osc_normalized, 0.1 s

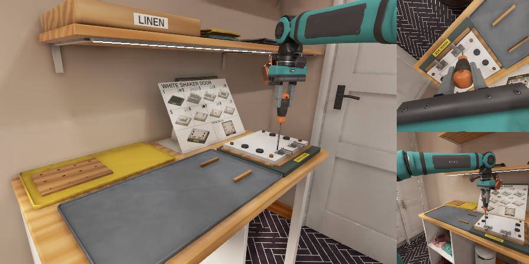R 597 6 219, 0 0 -100, -8 100 0, 31. Base. Camera -92 430 352, 94 -18 -30, -19 -98 1

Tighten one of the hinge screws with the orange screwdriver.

[0.003, -0.004, 0.000, -0.001, -0.001, 0.327, 0.54, 0.000, 0.000, 0.000]
